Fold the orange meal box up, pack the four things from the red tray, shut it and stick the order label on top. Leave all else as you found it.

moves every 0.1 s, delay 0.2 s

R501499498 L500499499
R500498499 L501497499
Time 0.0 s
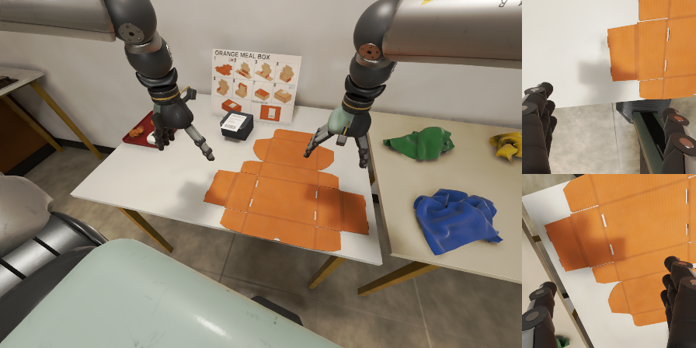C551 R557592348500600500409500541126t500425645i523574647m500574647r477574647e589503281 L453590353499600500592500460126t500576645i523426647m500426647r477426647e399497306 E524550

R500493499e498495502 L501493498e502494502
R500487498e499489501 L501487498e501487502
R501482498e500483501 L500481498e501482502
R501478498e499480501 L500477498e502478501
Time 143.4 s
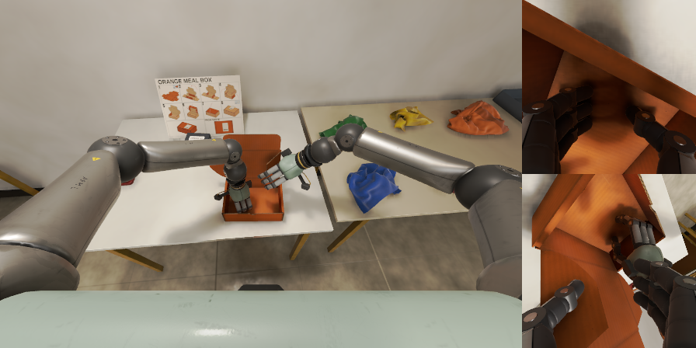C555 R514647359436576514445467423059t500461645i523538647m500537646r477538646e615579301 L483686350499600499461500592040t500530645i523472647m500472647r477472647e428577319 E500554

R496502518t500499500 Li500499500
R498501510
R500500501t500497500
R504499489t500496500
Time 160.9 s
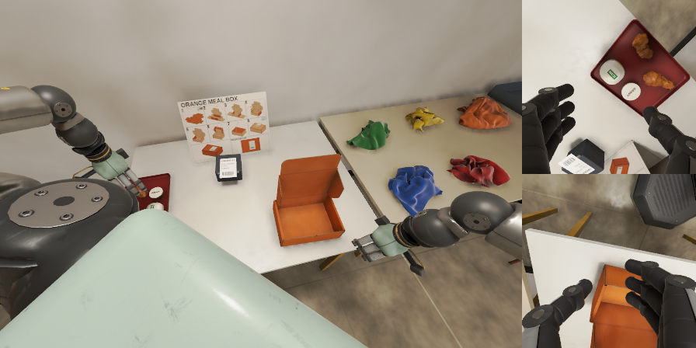C553 R590651301491598518412500452040t500470645i523528647m500528647r477528647e639561232 L392636347500600500426500567084t500552645i523450646m500450647r477450647e373531283 E532553

L500507499500490500500
L499516500500479500500
L498522501500471500500
L498526500500467500500
L497529500500465500500
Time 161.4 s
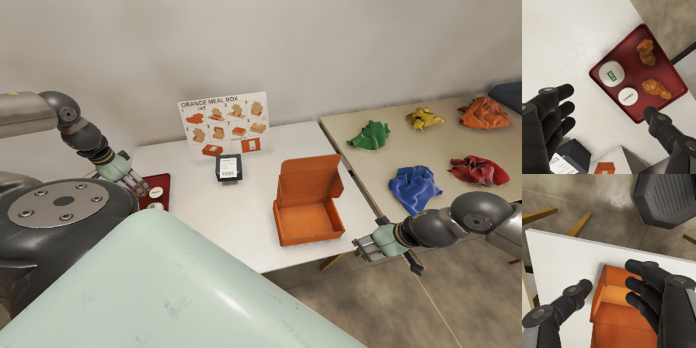C553 R590651301491598518412500452040t500470645i523528647m500528647r477528647e639561232 L392640347500600500414500550084t500552645i523450646m500450647r477450647e373532285 E532553

L498530500500465500500e500515511
L498533500500467500500
L498535500501472500500
L499532499501483500500
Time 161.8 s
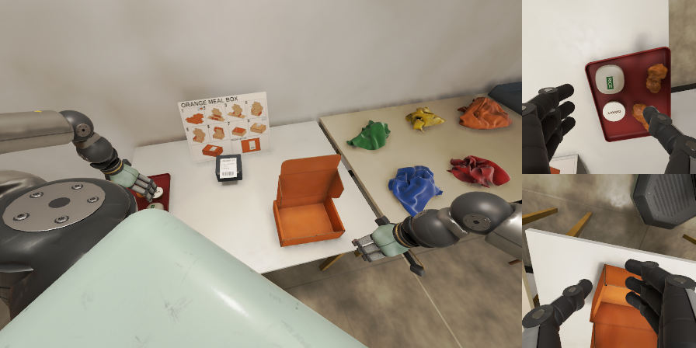C553 R590651301491598518412500452040t500470645i523528647m500528647r477528647e639561232 L391656348500600500400500495084t500552645i523450646m500450647r477450647e374539291 E532553

L500525499
L500514499
L500503498
hold
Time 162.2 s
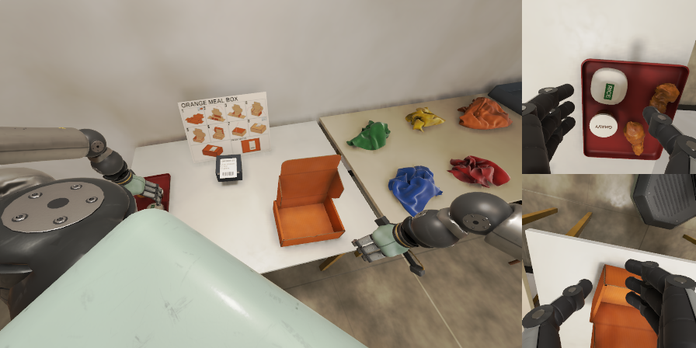C553 R590651301491598518412500452040t500470645i523528647m500528647r477528647e639561232 L390668348500600500402500480084t500552645i523450646m500450647r477450647e375542297 E532553

hold
hold
hold
hold
L500498499
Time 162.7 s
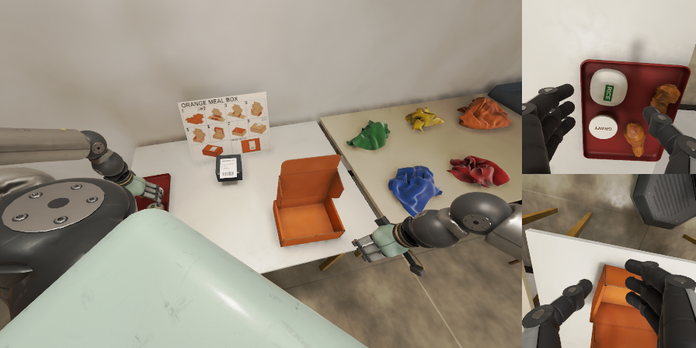C553 R590651301491598518412500452040t500470645i523528647m500528647r477528647e639561232 L390667348500600500402500480084t500552645i523450646m500450647r477450647e375542297 E532553

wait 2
L501499499
hold
L500504499
L500512498
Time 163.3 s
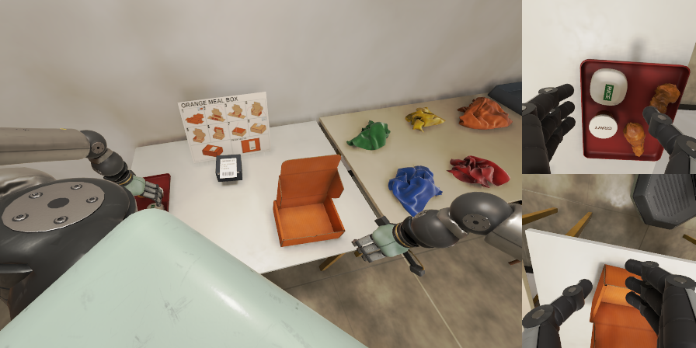C553 R590651301491598518412500452040t500470645i523528647m500528647r477528647e639561232 L390667348500600500402500480084t500552645i523450646m500450647r477450647e375542297 E532553

L501518497
L501521498
L501521499
L501520498
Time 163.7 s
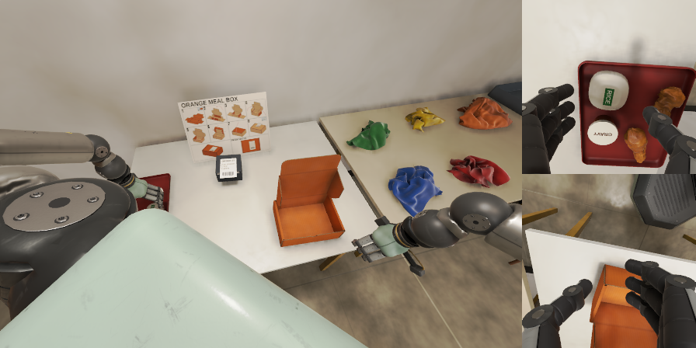C553 R590651301491598518412500452040t500470645i523528647m500528647r477528647e639561232 L391672348500600500402500480084t500552645i523450646m500450647r477450647e376544300 E532553

L498516498
L496511497
L493508497
L491504497
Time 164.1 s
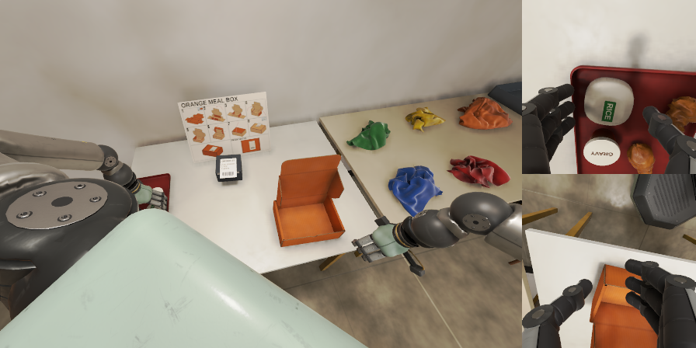C553 R590651301491598518412500452040t500470645i523528647m500528647r477528647e639561232 L390682348500600500402500480084t500552645i523450646m500450647r477450647e379547306 E532553

L491504497
L493506497
L496506498
hold
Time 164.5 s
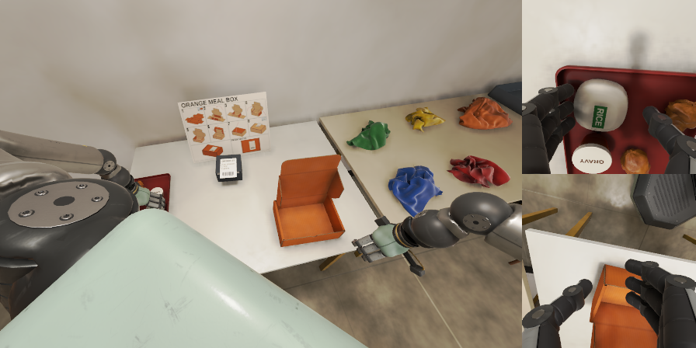C553 R590651301491598518412500452040t500470645i523528647m500528647r477528647e639561232 L387685347500600500402500480085t500552645i523450646m500449647r477450647e379548307 E532553

hold
L500499498m500501499
hold
Lt500495500i500504500m500500499r500503500
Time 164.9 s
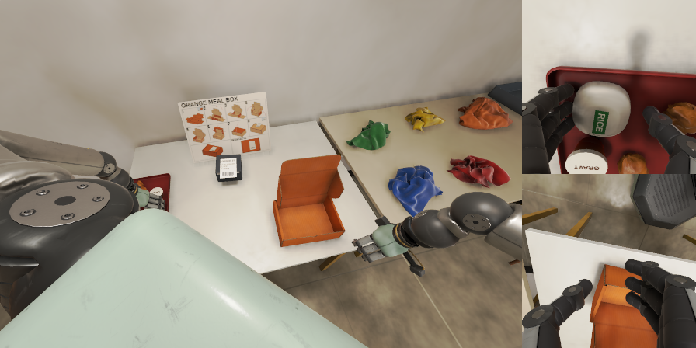C553 R590651301491598518412500452040t500470645i523528647m500528647r477528647e639561232 L386686347500600500402500480085t500552645i523450646m500449647r477450647e380548308 E532553

Lt500492500i500507500m500499500r500506500
Lt500489500i500510500r500510500
Lt500491500i500512500r500511500
Lt500493500i500512501r500512500
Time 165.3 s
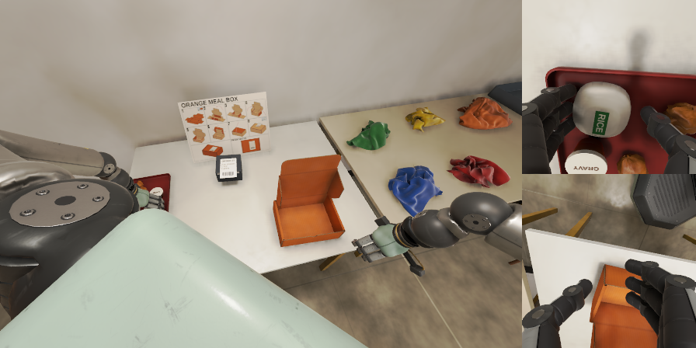C553 R590651301491598518412500452040t500470645i523528647m500528647r477528647e639561232 L386686347500600500402500480079t500546645i523456646m500449646r477454647e380548308 E532553

Li500505501r500510500
Lt500501500i500499500m500502501r500500499
Lt500496499i500500499m500503500r500500499
Lt500492499i500503499m500505500r500501499
Lt500491499i500504499m500505500r500503500
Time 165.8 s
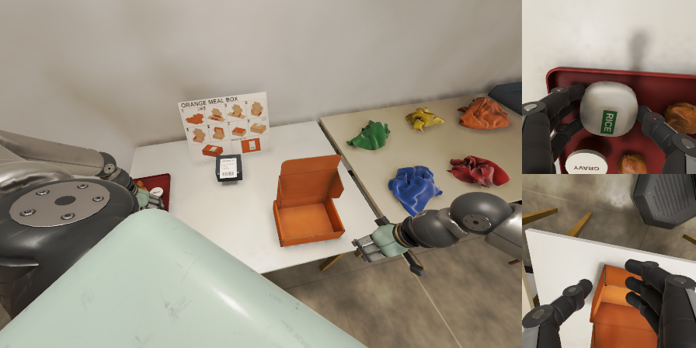C553 R590651301491598518412500452040t500470645i523528647m500528647r477528647e639561232 L386686347500600500402500480076t500542645i523462647m500449647r477462647e380548308 E532553

Li500505499r500504500
Lt500491499i500507499m500504500r500507500
Lm500504500
hold
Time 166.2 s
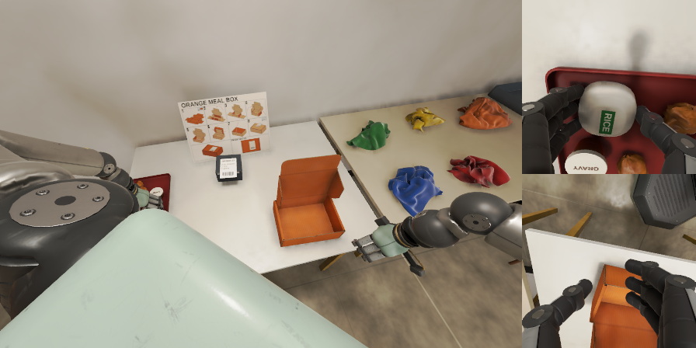C553 R590651301491598518412500452040t500470645i523528647m500528647r477528647e639561232 L386686347500600500402500480067t500540645i523463646m500455646r477461647e380548308 E532553

hold
L500489499e496498492
L500479499e493495484
L501470499
L502464498
L505457497
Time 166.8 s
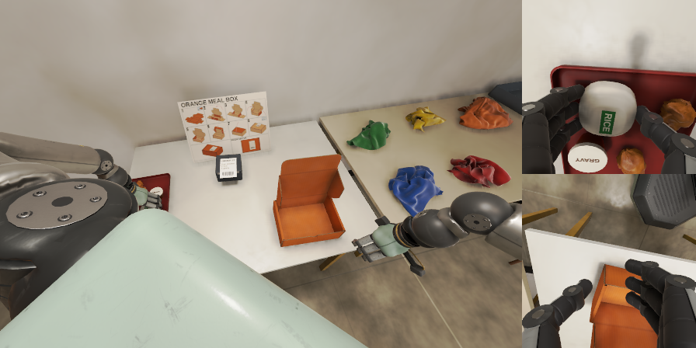C553 R590651301491598518412500452040t500470645i523528647m500528647r477528647e639561231 L386682346500600500402500480066t500540645i523463646m500457647r477462647e378547304 E532553

L512454495500501500500
L529468491499504500500
L546484487499507500500e499501497
L557493484500508500500
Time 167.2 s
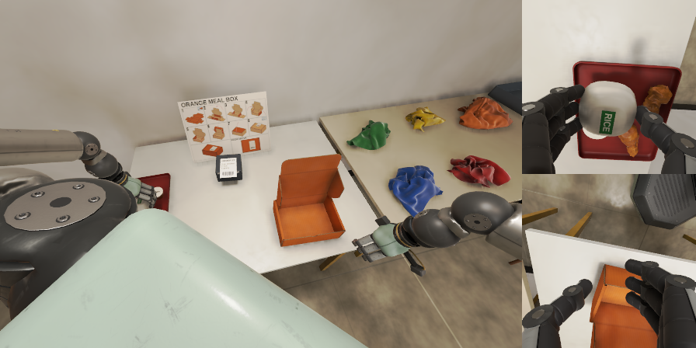C553 R590651301491598518412500452040t500470645i523528647m500528647r477528647e639561232 L389664346500600501402500480066t500540645i523463646m500457647r477462647e374540293 E532553

L559497483500508500500
R500499499 L561498482500508500500
L560498482500508499500
L559498482500508499500
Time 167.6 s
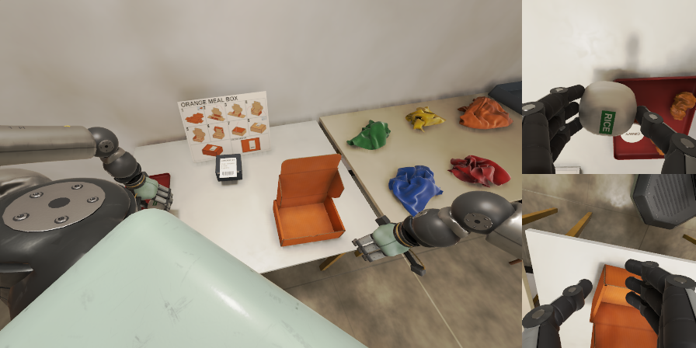C553 R590651301490598518412500452040t500470645i523528647m500528647r477528647e639561232 L411660340500600500400500492066t500540645i523463646m500457647r477462647e374540295 E532553

L560497482499508499500
L560497482499508500500
L561498482500508500500
L561498482500508500500
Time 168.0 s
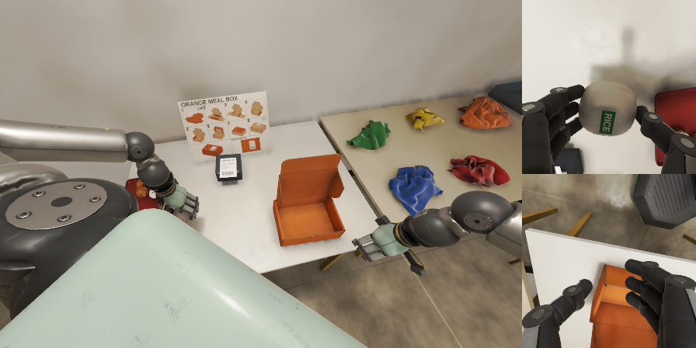C553 R590651301491598518412500452040t500470645i523528647m500528647r477528647e639561232 L440659331500600500400500505066t500540645i523463646m500457647r477462647e382548313 E532553

L560498482500508500500e550526553
L560498482500508500500e557522553
L560497482500508500500e566520549
L560498480499508500500e576512545
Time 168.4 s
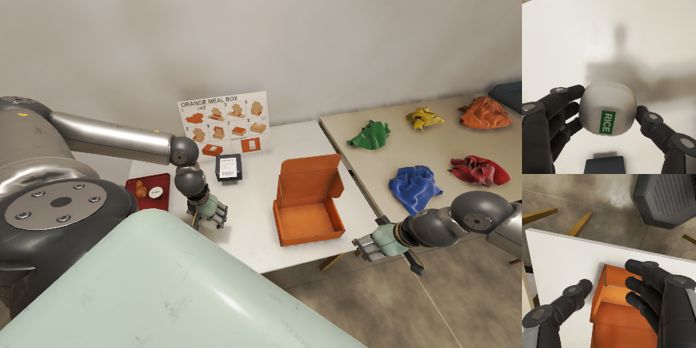C553 R590651301491598518412500452040t500470645i523528647m500528647r477528647e639561232 L463659325500600500401500516066t500540645i523463646m500457647r477462647e396557330 E532553

L562497480499508499500e587496541
L562497482500509499500e594483533
L560497485500509500500e588484521
L560498489500509500500e577493509
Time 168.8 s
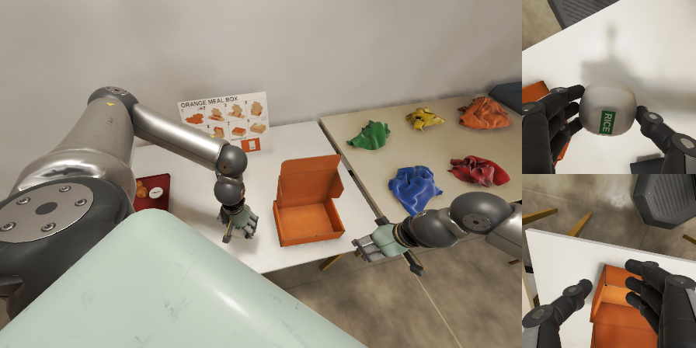C553 R590651301491598518412500452040t500470645i523528647m500528647r477528647e639561232 L492658316500600500404500529066t500540645i523463646m500457647r477462647e439560352 E532553

L560499494500510500500e571490501
L561500502500511499500e562489496
L559500510500512499500e551493492
L553501518500512499500
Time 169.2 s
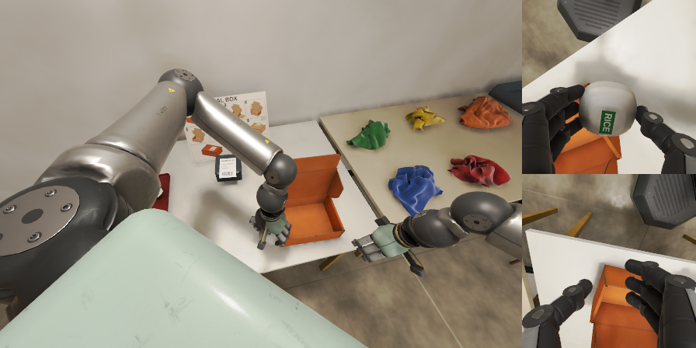C553 R589651301490598518412500452040t500470645i523528647m500528647r477528647e638561232 L514658313499600500409499541066t500540645i523463646m500457647r477462647e464556354 E532553

L541502528500510499500
L521503541500507499500
L503505550500505499500
L494513546500503499500
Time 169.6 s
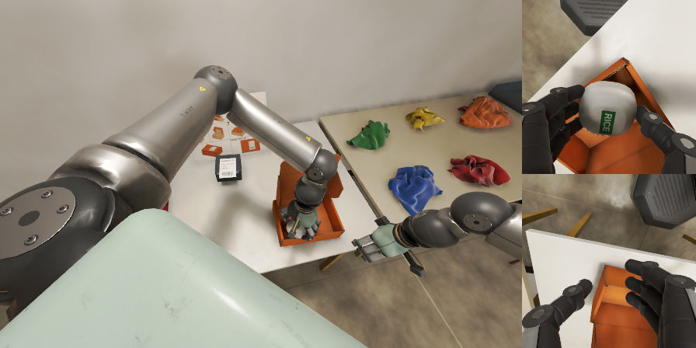C553 R589651301490598518412500452040t500470645i523528647m500528647r477528647e638561232 L538659323499600500418500557066t500540645i523463646m500457647r477462647e479554352 E532553

L493523531500502499500
L495532514
L498536503
L500530499501500500500
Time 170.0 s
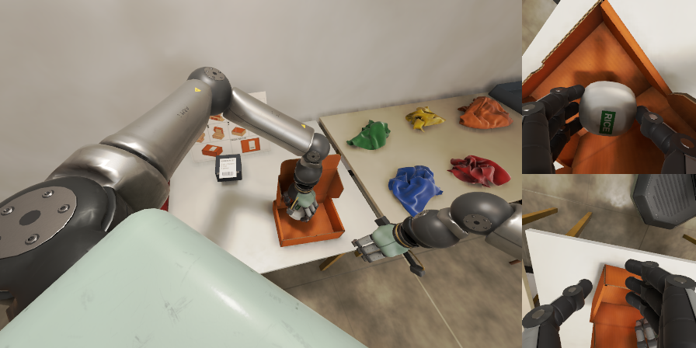C553 R590651300491598518412500452040t500470645i523528647m500528647r477528647e639561231 L538665338500600499420500560066t500540645i523463646m500457647r477462647e476556352 E532553

L500521499
L499516499
L498514499
L499514499
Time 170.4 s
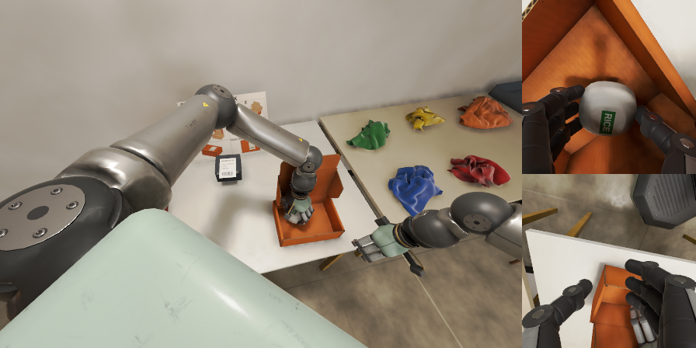C553 R589651300490598518412500452040t500470645i523528647m500528647r477528647e638561232 L537680340500600500420500560066t500540645i523463646m500457647r477462647e478566351 E532553

L499514499
hold
L499501499
L499499499
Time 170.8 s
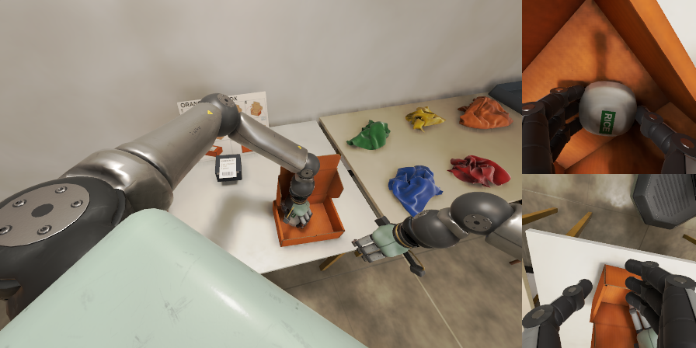C553 R590651300490598518412500452040t500470645i523528647m500528647r477528647e638561231 L538685340500600500420500561066t500540645i523463646m500457647r477462647e479569349 E532553

hold
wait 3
L498499500
hold
hold
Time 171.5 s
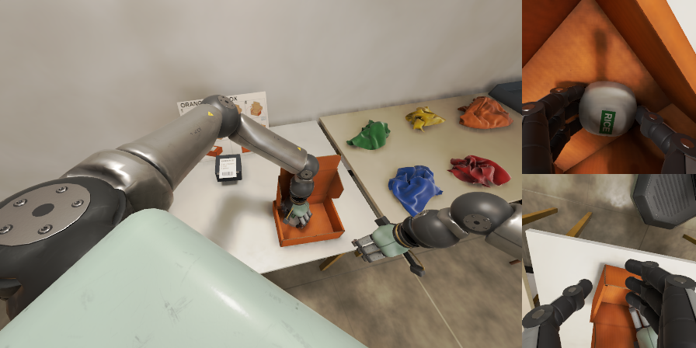C553 R589651300490598518412500452040t500470645i523528647m500528647r477528647e638561232 L537686340500600500420500560066t500540645i523463646m500457647r477462647e479569349 E532553

hold
Lt500495500i500503500r500504500
Lt500501500i500501500m500501500r500501500
Li500499500m500499500r500499500
Lt500501500
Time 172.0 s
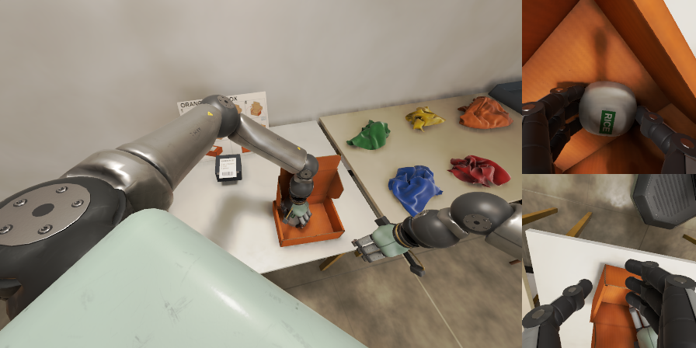C553 R589651300490598518412500452040t500470645i523528647m500528647r477528647e638561232 L537686340500600500420500560066t500540645i523463646m500457647r477462647e478569350 E532553

Li500498500m500498500r500498500
Lt500501500m500497500
Lt500505500i500494500m500494500r500494500
Lt500508500i500492500m500494500r500493500
Lt500507500m500496500
Lt500504500m500499500
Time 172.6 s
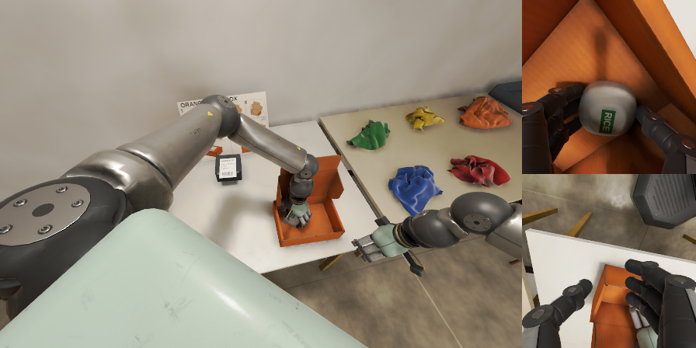C553 R589651300490598518412500452040t500470645i523528647m500528647r477528647e638561232 L537686340500600500420500560071t500542645i523460647m500454647r477459647e478569350 E532553

Lm500501500
Lm500502500
L499494499m500503500
L499485499t500501499
L499475500
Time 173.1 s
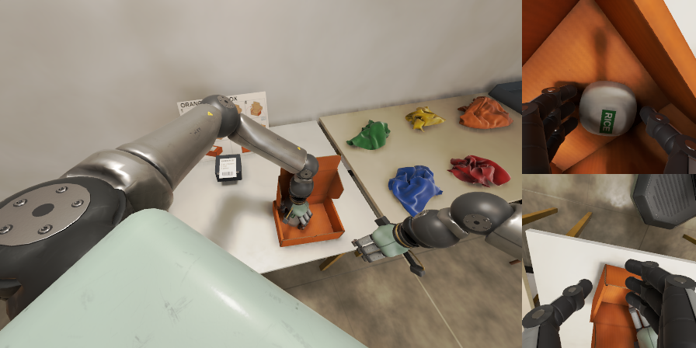C553 R589651301490598518412500452040t500470645i523528647m500528647r477528647e638561232 L537686340500600500420500560080t500548645i523453647m500451647r477453647e478569350 E532553

L499468500
L500461498e498476505
L500455495
L502460484t500500501
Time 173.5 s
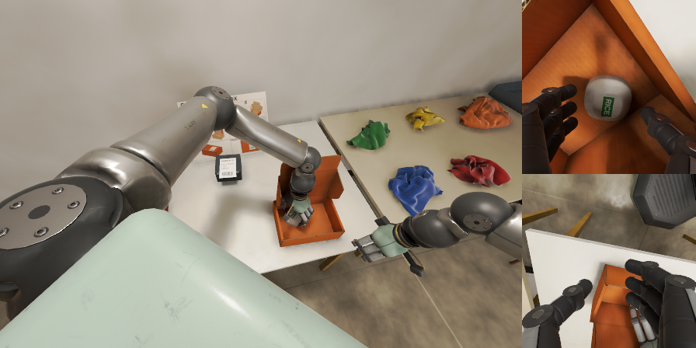C553 R589651300490598518412500452040t500470645i523528647m500528647r477528647e638561231 L537674340500600500420500560078t500549644i523453647m500453647r477453647e476561352 E532553

L504475467500501500500
L501488456500502501500
L495493451500503501500
L480495457500505500500e501499500
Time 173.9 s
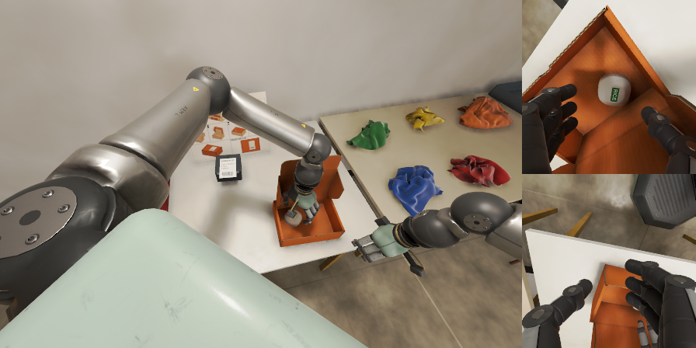C553 R590651300490598518412500452040t500470645i523528647m500528647r477528647e639561231 L539660330501600500421500561079t500549645i523453646m500453647r477453647e478555352 E532553

L461496469500507500500
L447497483499507500500
L440498491499507500500
L438499498500507500500
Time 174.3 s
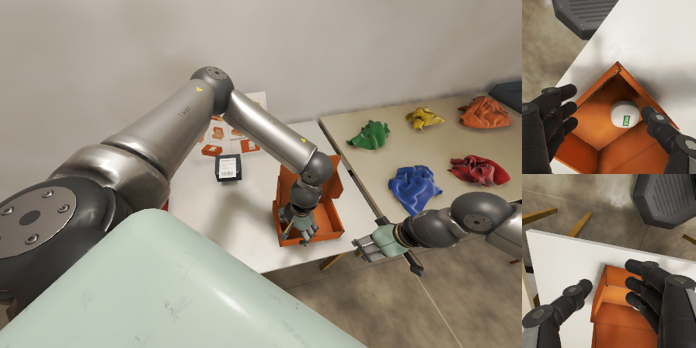C553 R589651301490598518412500452040t500470645i523528647m500528647r477528647e638561232 L529658316500600501425499567078t500549645i523453646m500453647r477453647e475555353 E532553

L440499506500506500500e439495501
L442499514500505501500e432492497
L443499521500505501500e427492489
L445499523500505500500e425493480
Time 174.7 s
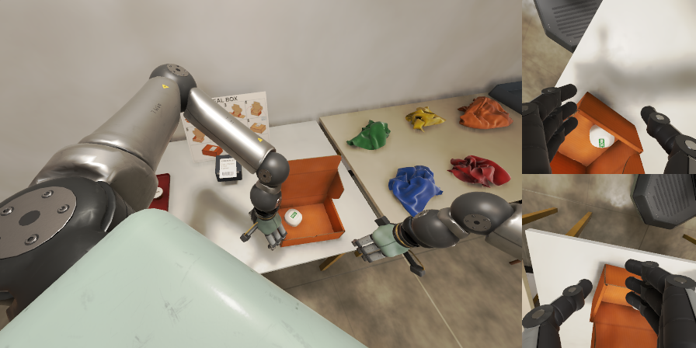C553 R590651301490598518412500452040t500470645i523528647m500528647r477528647e639561231 L505658315500600500432500574078t500549645i523453646m500453647r477453647e453554355 E532553

L444500525500505500500
L445499525501505500500
L444500524501505501500
L445499524500505501500
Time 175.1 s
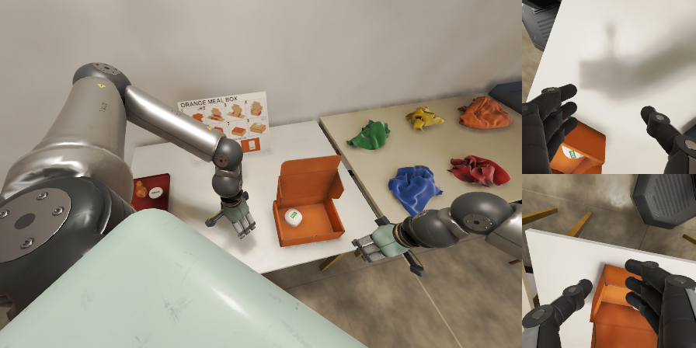C553 R590651301490598518412500452040t500470645i523528647m500528647r477528647e639561232 L481658324500600500438500578078t500549645i523453646m500453647r477453647e419551347 E532553

L444499525500505501500
L444499525501505500500
L445500525501505500500
L445500524500505501500
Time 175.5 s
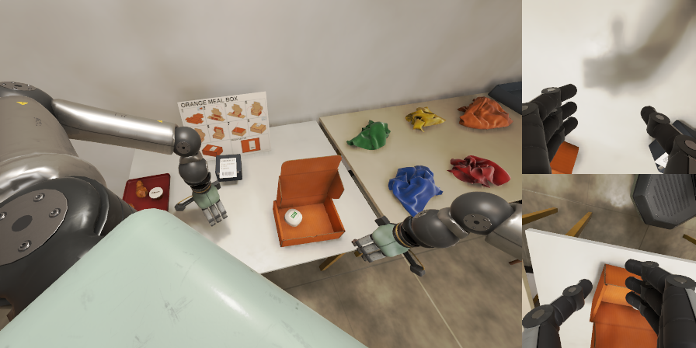C553 R590651301490598518412500452040t500470645i523528647m500528647r477528647e639561232 L454658337500600500445500583078t500549645i523453646m500453647r477453647e388551321 E532553

L445499524501505501500
L446499524501505501500
L446499524501505501500
L445499524500505500500e493501484
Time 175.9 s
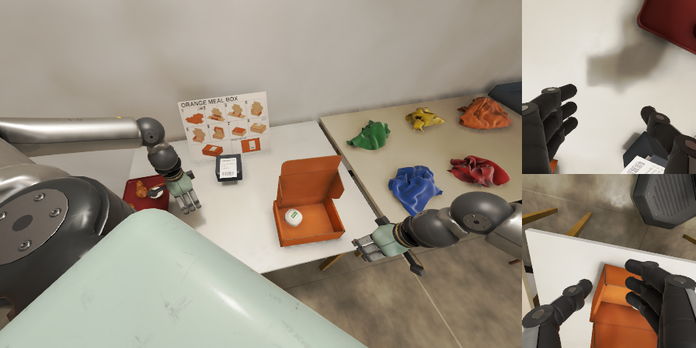C553 R590651301491598518412500452040t500470645i523528647m500528647r477528647e639561232 L430658348500600500451500587078t500549645i523453646m500453647r477453647e379552306 E532553

L446499524500505500500e496502490
L447499524501505501500e499502497
L447499523501505501500
L452502520501504501500
